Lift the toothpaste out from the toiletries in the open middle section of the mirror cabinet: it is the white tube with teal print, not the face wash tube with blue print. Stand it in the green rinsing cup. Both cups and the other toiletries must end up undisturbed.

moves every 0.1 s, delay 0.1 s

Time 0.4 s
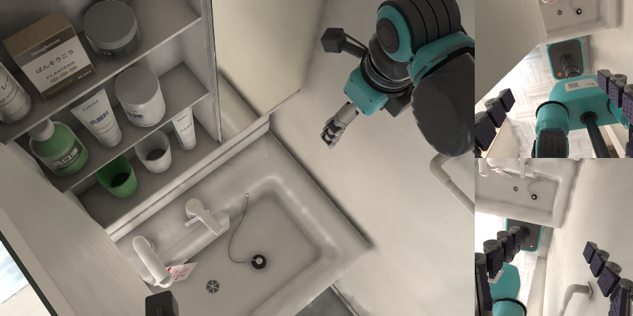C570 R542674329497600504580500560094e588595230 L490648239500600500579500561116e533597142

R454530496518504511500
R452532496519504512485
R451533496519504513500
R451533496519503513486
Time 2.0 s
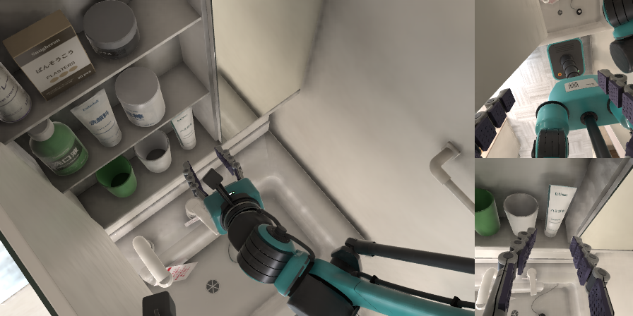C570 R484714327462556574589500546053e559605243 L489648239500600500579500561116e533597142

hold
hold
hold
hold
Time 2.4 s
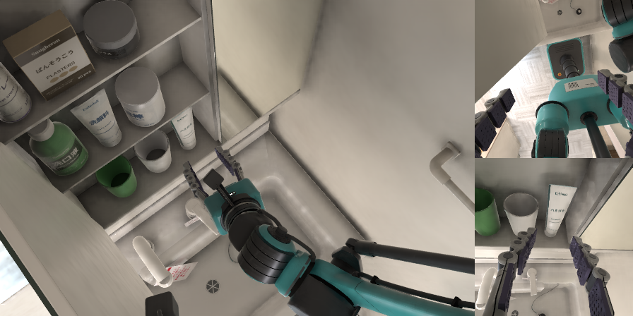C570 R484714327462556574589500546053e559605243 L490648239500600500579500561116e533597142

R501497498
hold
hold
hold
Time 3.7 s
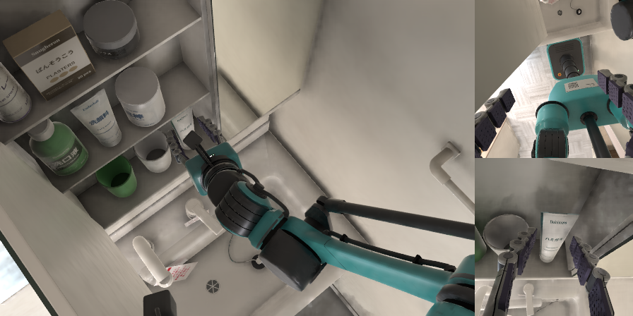C570 R474718345461556573588500547053e553612253 L489648239500600500579500561116e533597142

R496498508
hold
hold
R501498500500500500460
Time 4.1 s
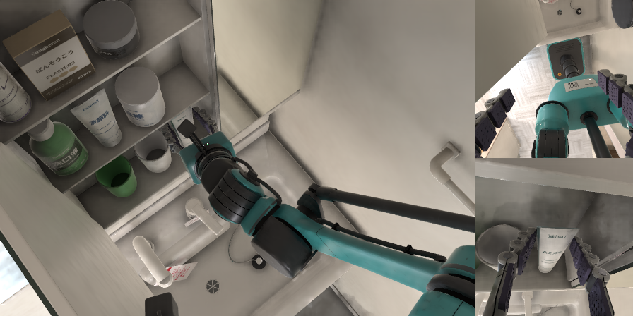C570 R472718349461556573588500547053e552614255 L490648239500600500579500561116e533597142

R501498499500500500460
R501498499500500500460
R501498499500500500460
R501498499500500500490
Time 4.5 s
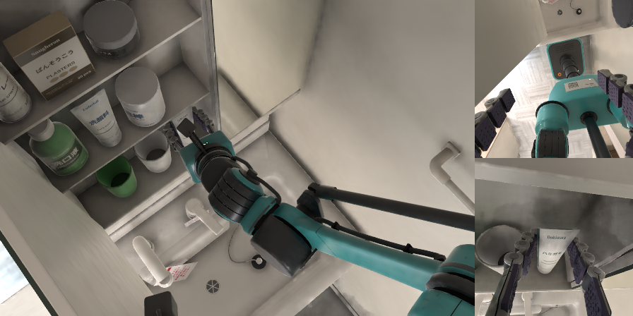C570 R472718349461556573588500547043e552614255 L490648239500600500579500561116e533597142

R501498499500500500490
R501498499500500500490
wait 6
R501498498
hold
hold
R503492497501500500500
R504485493502500501500
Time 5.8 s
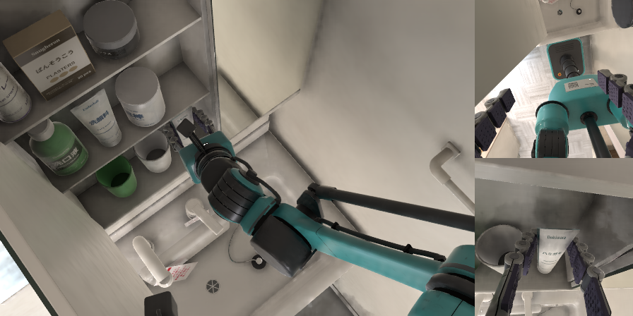C570 R472718349461556573588500547043e552614254 L490648239500600500579500561116e533597142

R507479481503499502500
R508476468504497503500
R507475455506495504500
R502474446508493505500
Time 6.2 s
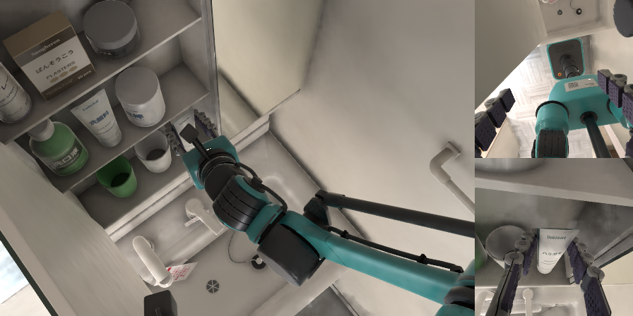C570 R474712344459554574588500548043e555610250 L490648239500600500579500561116e533597142

R493473442511491506500
R484473441512490508500
R476473444514489510500
R470474447514489511500
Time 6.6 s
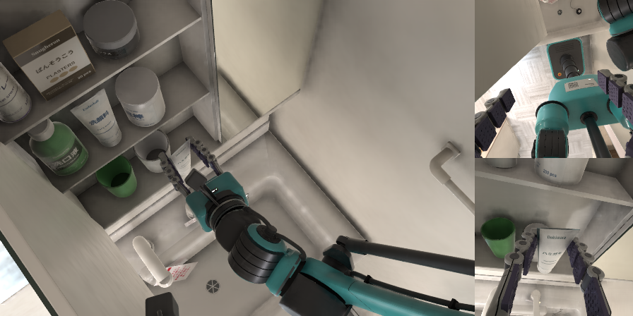C570 R472704325449542575583500556043e559605241 L490648239500600500579500561116e533597142

R467475452514489512500
R468478458513490511500
R478485471509493508500
hold
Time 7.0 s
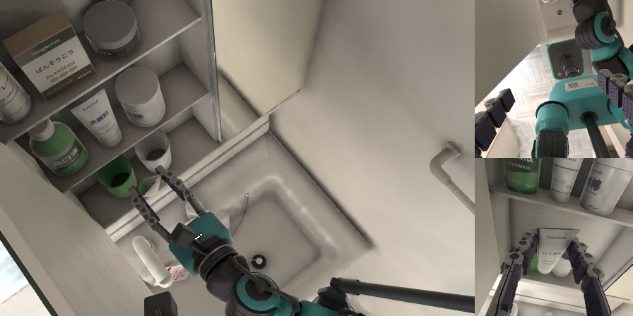C570 R463696310437525574576500564043e554606237 L490648239500600500579500561116e533597142

R498496495
hold
hold
hold
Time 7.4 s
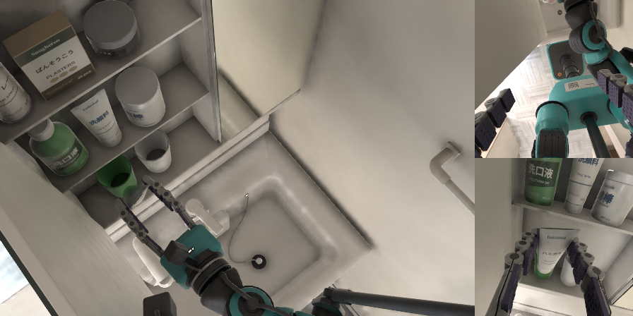C570 R458694305433517572573500568043e552607236 L489648239500600500579500561116e533597142

hold
hold
R502498501
hold
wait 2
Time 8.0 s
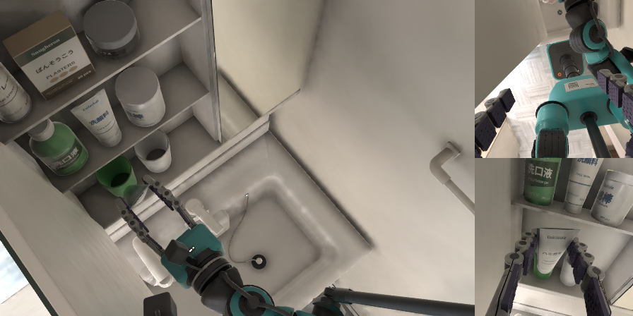C570 R458694305433517572573500568043e552607236 L489648239500600500579500561116e533597142

hold
R496499505502500502500
R490499512504500504500
R484500520505500505500
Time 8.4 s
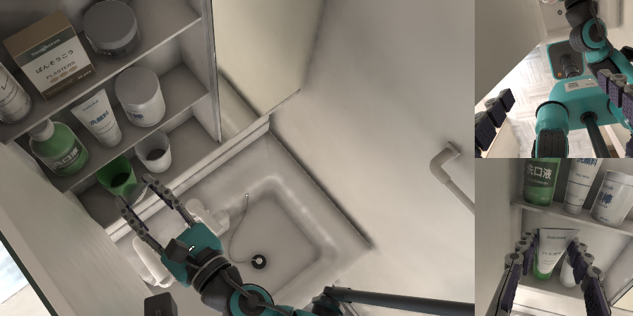C570 R458694306433516572573500568043e552607236 L490648239500600500579500561116e533597142

R480502524505500504500
R480509525502500502500
R481515523499500499500
R483520520493500494500
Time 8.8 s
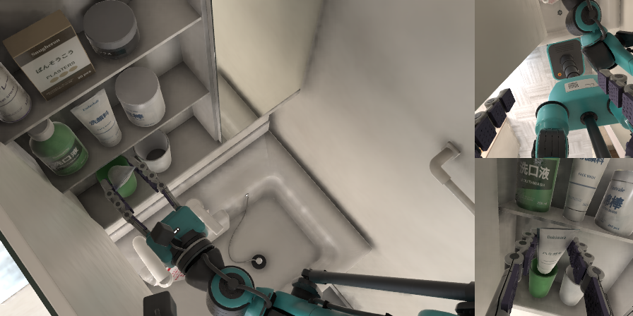C570 R451696314432510573573500568043e545613242 L489648239500600500579500561116e533597142

R485523518488500489500
R487523515485500486500
R488522513484500485500
R489521512483500484500
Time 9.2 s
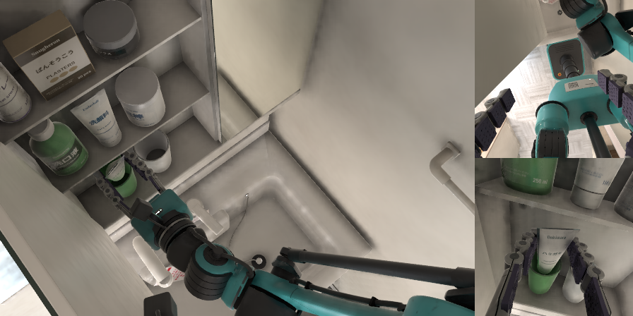C570 R445705321435528571574500568043e544615245 L490648239500600500579500561116e533597142

R489521511484499485500
R490520509486499487500
R492518507489499490500
R496514504
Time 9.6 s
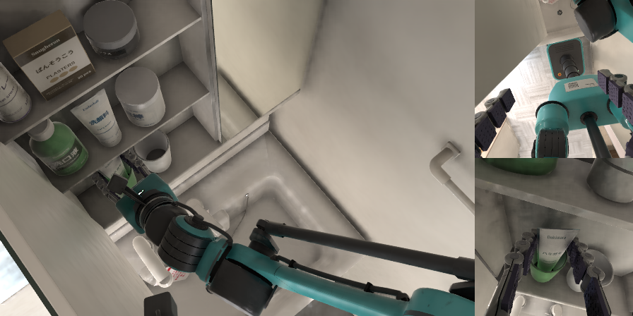C570 R441712325441549564574500568043e544615246 L489648239500600500579500561116e533597142

R499510502
hold
R502501499499500500500
hold
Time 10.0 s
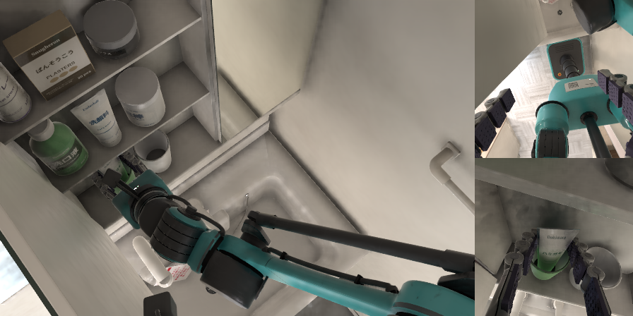C570 R440716326443555561573500568043e543617248 L489648239500600500579500561116e533597142

hold
hold
R501498500500500500525
hold
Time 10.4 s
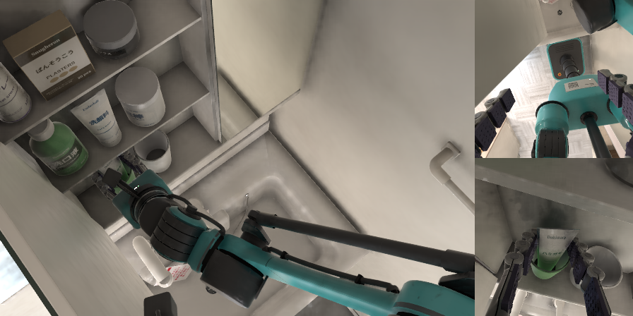C570 R440716326443556561573501568043e543617248 L489648239500600500579500561116e533597142

hold
hold
R503498498
R509496491
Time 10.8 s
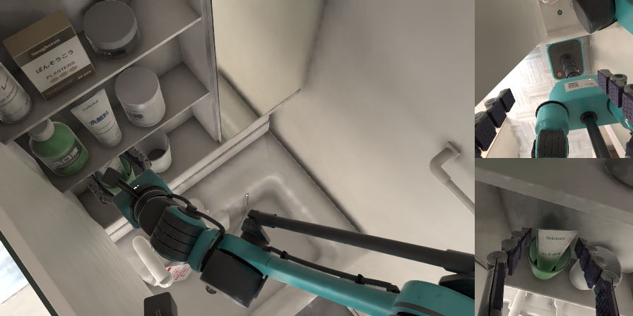C570 R440716326443556560573501568068e543617248 L490648239500600500579500561116e533597142

R517492483
R528487472
R537484463
R545482458
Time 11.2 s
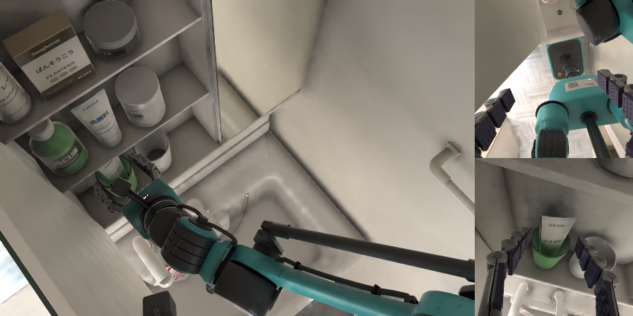C570 R444715322443556560573501568068e546613245 L489648239500600500579500561116e533597142

R547482458
R542484465
R533488474
R520493484
